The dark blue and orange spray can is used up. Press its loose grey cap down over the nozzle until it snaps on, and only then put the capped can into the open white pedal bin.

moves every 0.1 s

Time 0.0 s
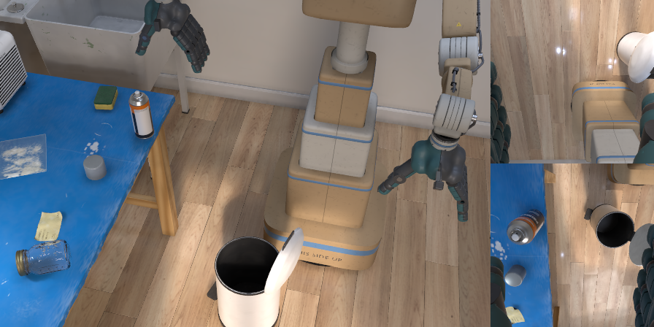C548 R444748589500600501597500477157t500404681i543593684m514593684r486593684l457593684e443656669 L609768471500600501403500523156t500597680i543407683m514407683r486407683l457407683e638719547

R501496505 L501498502
R495498501t500506500i500494500m500494500r500494500l500494500
R487501494t500511500i500489500m500489500r500489500l500489500
R478505486t500511500i500489500m500489500r500489500l500489500 L501499501
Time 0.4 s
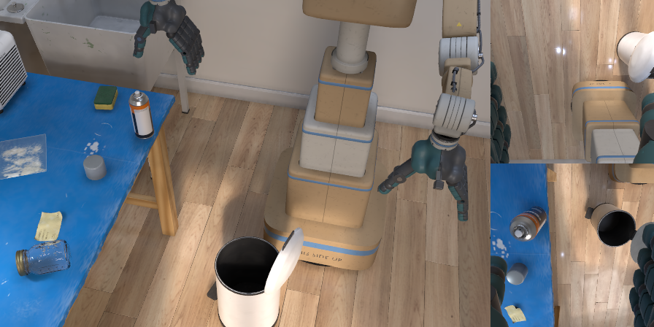C548 R440749587500600501597500477149t500411682i543585684m514585684r486585684l457585684e442666669 L609768471500600501403500523156t500597680i543407683m514407683r486407683l457407683e638719547

R470509478t500510499i500489500m500489500r500489500l500489500
R467512473500499501500t500509499i500489500m500489500r500489500l500489500
R470512474500496501500t500510499i500489500m500489500r500489500l500489500
R477509479501491501500t500510499i500490499m500490499r500490499l500490499
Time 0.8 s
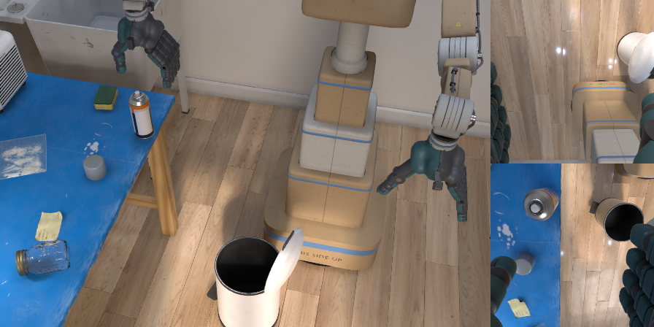C548 R426754576502600501598499481126t500421681i543573684m514573684r486573684l457573684e443695658 L609768471500600501403500523156t500597680i543407683m514407683r486407683l457407683e638719547

R485505486502486501500t500510499i500490499m500490499r500490499l500490499
R490503491503483502500t500511500i500489500m500489500r500489500l500489500
R490502493503481502500t500512500i500489500m500489500r500489500l500489500
R490503493503481502500t500511500i500494500m500494500r500494500l500494500 L501498502
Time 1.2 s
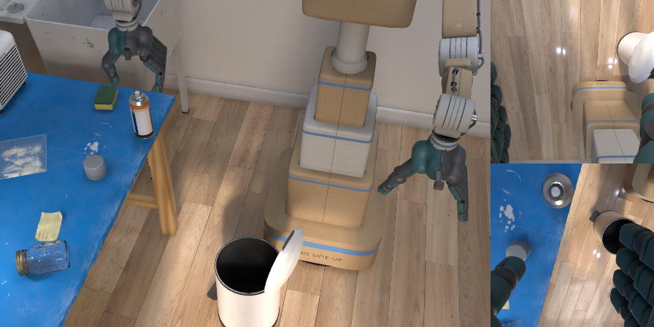C548 R420756571500600506600499507102t500433680i543560684m514560684r486560684l457560684e446704647 L610768471500600501403500523156t500597680i543407683m514407683r486407683l457407683e638720547

R491504492503482502500t500505500i500496500m500496500r500496500l500496500
R491504492503482502500t500505500i500498500m500498500r500498500l500498500
R491503492503482502500i500497500m500497500r500497500l500497500
R491503493503482502500t500501500i500499500m500499500r500499500l500499500
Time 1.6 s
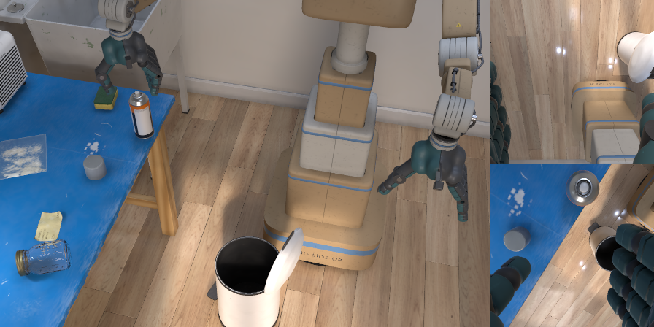C548 R415759567497599510594500534094t500438680i543558683m514558683r486558683l457558683e449708638 L609768471500600501403500523156t500597680i543407683m514407683r486407683l457407683e638720547

R492503493503481502500t500503500i500498500m500498500r500498500l500498500
R492503493503481502500t500501500i500501500m500501500r500501500l500501500
R492504493502482503500i500501500m500501500r500501500l500501500
R492504493502482503500t500501500i500501500m500501500r500501500l500501500
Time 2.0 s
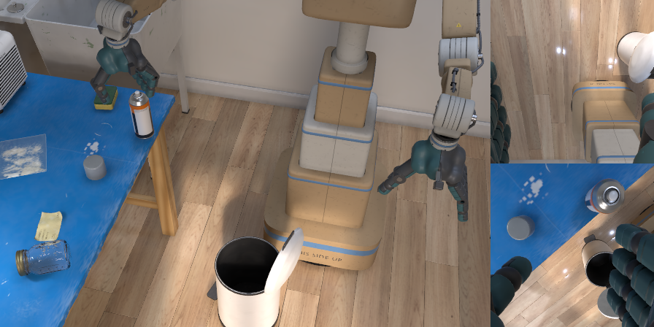C548 R411762564491599513581499559094t500438680i543558683m514558683r486558683l457558683e451711631 L609768471500600501403500523156t500597680i543407683m514407683r486407683l457407683e638720547

R491504494502482503500
R492505493502482503500
R492505493502482504500
R492505494502482504500
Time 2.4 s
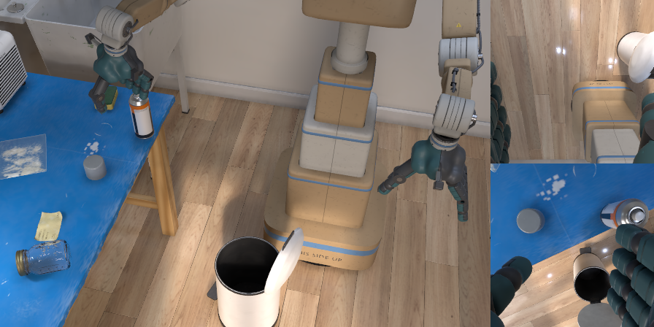C548 R407765560484598513561499579093t500439680i543558683m514558683r486558683l457558683e453713626 L609768471500600501403500523156t500597680i543407683m514407683r486407683l457407683e638720547

R492505494501482504500
R492506495501482503500
R493506495501482503500
R493506495501482504500
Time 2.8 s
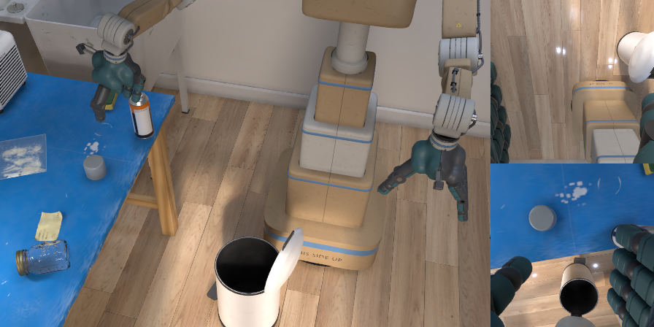C548 R402768557477597510537499593093t500439680i543558683m514558683r486558683l457558683e455715625 L609768471500600501403500523156t500597680i543407683m514407683r486407683l457407683e638720547

R493506495500482504500
R493507495500482504500
R493507496500482504500
R493507496500482504500
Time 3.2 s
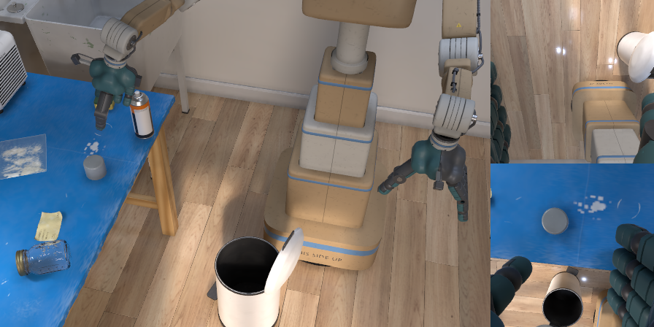C548 R398772555470595504510500599093t500439680i543558683m514558683r486558683l457558683e456717627 L609768471500600501403500523156t500597680i543407683m514407683r486407683l457407683e638720547

R493507496499482504500
R493508497499482504500
R493509497499482504500
R494508497499482503500
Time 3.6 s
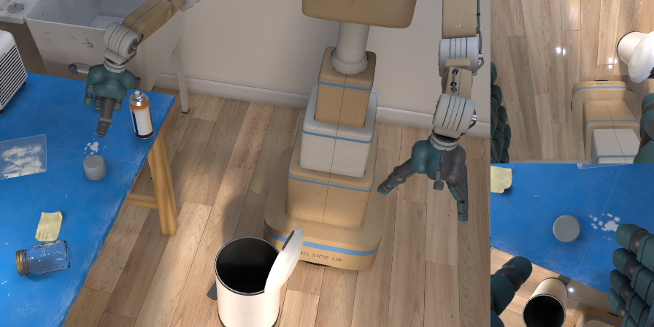C548 R395777552465594494482500598093t500439680i543558683m514558683r486558683l457558683e456719630 L609768471500600501403500523156t500597680i543407683m514407683r486407683l457407683e638720547

R495508498499483503500
R494509498499486503500
R493513497499490502500
R492516496499494501500
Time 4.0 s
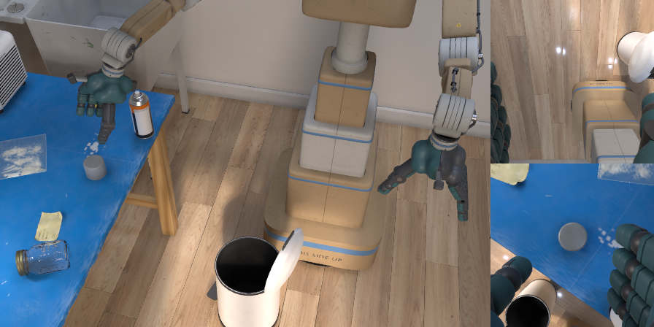C548 R391783551465593486464500593093t500439680i543558683m514558683r486558683l457558683e456720633 L609768471500600501403500523156t500597680i543407683m514407683r486407683l457407683e638720547

R493516496
R495512498
R499504500
hold
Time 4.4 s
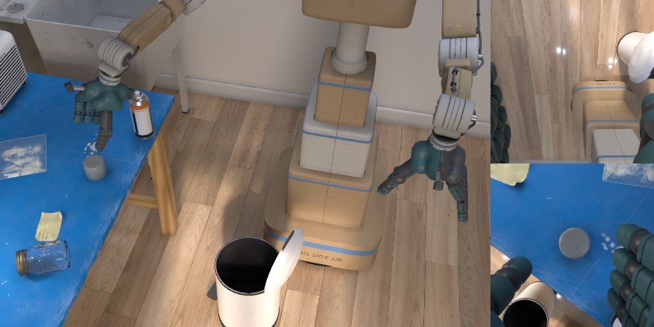C548 R389788549465592486463500593093t500439680i543558683m514558683r486558683l457558683e458721629 L609768471500600501403500523156t500597680i543407683m514407683r486407683l457407683e638720547

hold
hold
R501498501
hold
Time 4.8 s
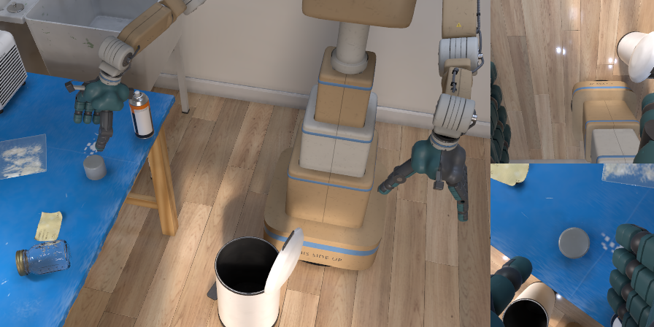C548 R389788549464592486463500593093t500439680i543558683m514558683r486558683l457558683e458721629 L609768471500600501403500523156t500597680i543407683m514407683r486407683l457407683e638720547

R501502501e502504492 L501503501e496498496
R502509502e502511492 L501510501e496506496
R502518502e502519492 L502519502e496514497
R501522501e503522491 L501523502e496518497
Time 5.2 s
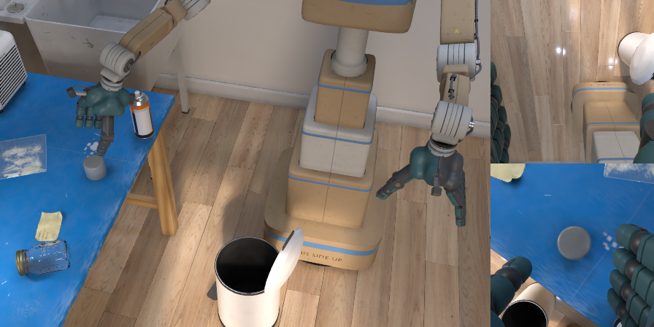C548 R389794550464592486463500593093t500439680i543558683m514558683r486558683l457558683e458726629 L610774471500600501403500523156t500597680i543407683m514407683r486407683l457407683e638724547

R501525501e503523490 L501526502e496519498
R502521501e503522491 L501523501e496517497
R502518502e502521492 L502520501e497516497
R501513502e500519493 L502514501e497515496
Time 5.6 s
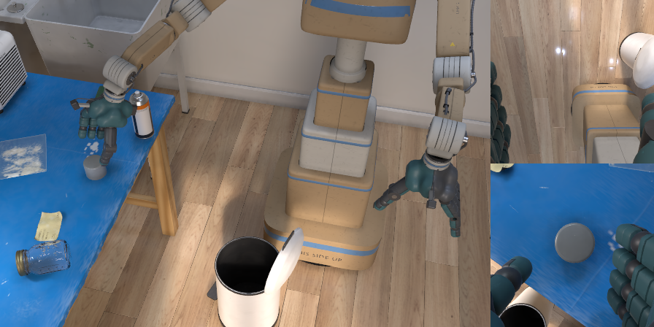C548 R389805550464592486463500593093t500439680i543558683m514558683r486558683l457558683e458736629 L609785471500600501403500523156t500597680i543407683m514407683r486407683l457407683e638735547

R501506501e500513493 L502506502e497508495
hold
hold
hold
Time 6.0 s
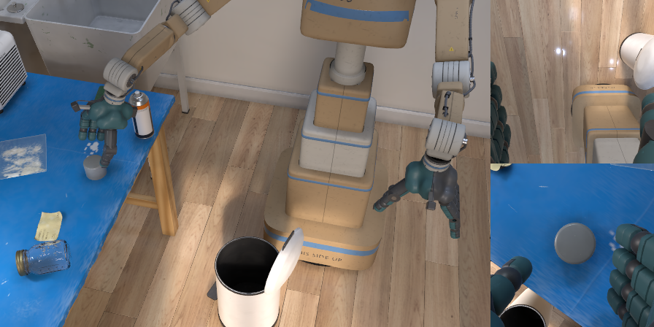C548 R389805549464592486463500593093t500439680i543558683m514558683r486558683l457558683e458739629 L610785471500600501403500523156t500597680i543407683m514407683r486407683l457407683e638738547

hold
R496509501t500501500i500499500m500499500r500499500l500499500
R490519501500500501500t500505500i500495500m500495500r500495500l500495500
R489525500
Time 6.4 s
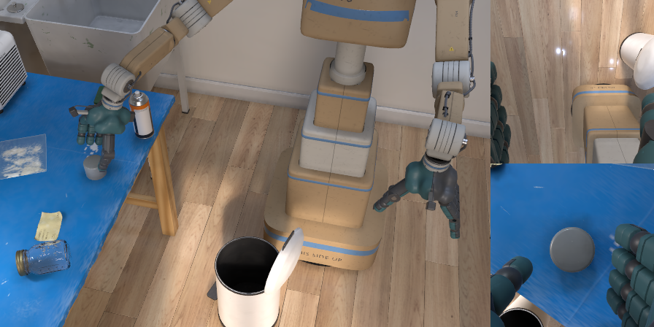C548 R386812549464592486463500593090t500440680i543556683m514556683r486556683l457556683e459740626 L610786471500600501403500523156t500597680i543407683m514407683r486407683l457407683e638738547

R490523499t500505500i500495500m500495500r500495500l500495500 L501499501
R493519499t500505500i500495500m500495500r500495500l500495500
R495513499t500505500i500495500m500495500r500495500l500495500
R498505500t500505500i500495500m500495500r500495500l500495500
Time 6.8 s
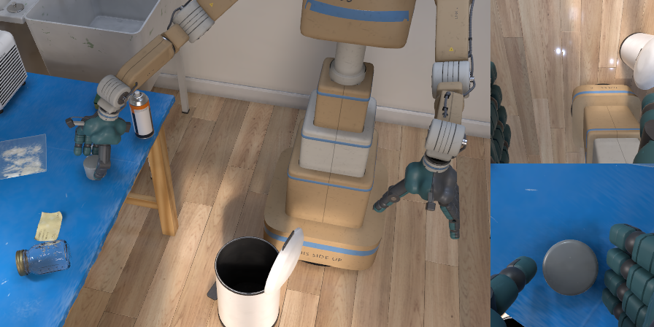C548 R382820548464592486463500593080t500445680i543550684m514550684r486550684l457550684e461738618 L609786471500600501403500523156t500597680i543407683m514407683r486407683l457407683e638738547

Rt500505500i500495500m500495500r500495500l500495500
R503497503t500505500i500495500m500495500r500495500l500495500
Rt500505500i500495500m500495500r500495500l500495500
Rt500505500i500495500m500495500r500495500l500495500
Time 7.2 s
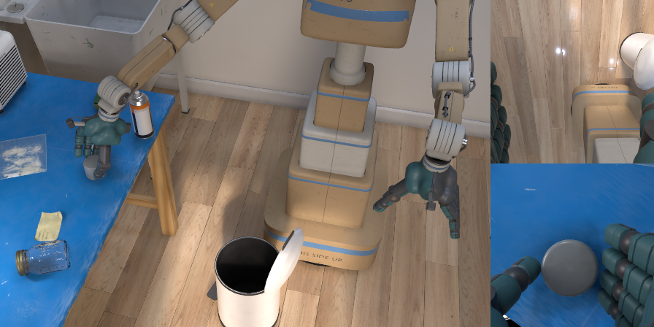C548 R382820548464592486463500593070t500450680i543545684m514545684r486545684l457545684e461738617 L610786471500600501403500523156t500597680i543407683m514407683r486407683l457407683e638738547

R502497501t500505500i500495500m500495500r500495500l500495500
Rt500505500i500495500m500495500r500495500l500495500
Rt500505500i500495500m500495500r500495500l500495500
Rt500505500i500495500m500495500r500495500l500495500
Rt500500499i500495500m500499500r500495500l500495500
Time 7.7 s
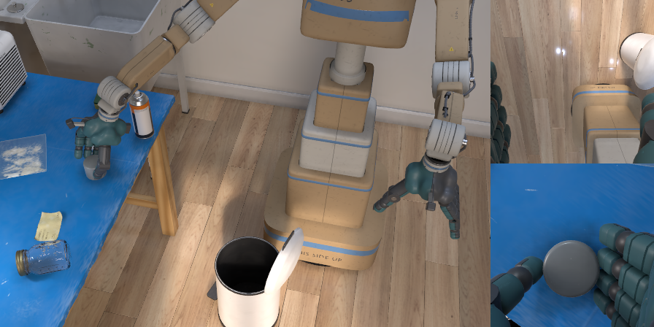C548 R382820548464592486463500593060t500454681i543539684m514539684r486539684l457539684e461738617 L610786471500600501403500523156t500597680i543407683m514407683r486407683l457407683e638738547

Ri500495500r500501500l500495500
Ri500495500m500501500r500501500l500495500
R504491505i500494500l500494500
R508481510t500500501
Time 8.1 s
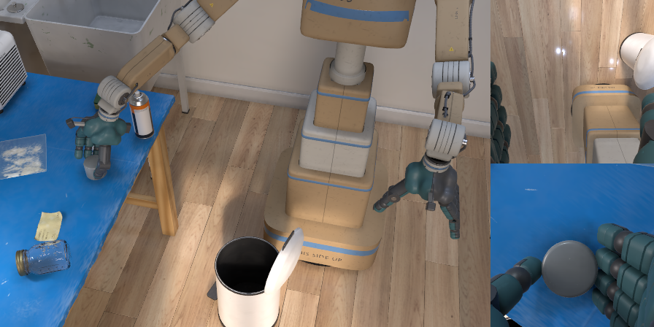C548 R382820548464592486463500593060t500452680i543538684m514538684r486538684l457537684e461739619 L609786471500600501403500523156t500597680i543407683m514407683r486407683l457407683e638738547

R511470516499501500500
R514461520i500494500l500494500
R516457523500503500500
R517456523500508499500t500501500
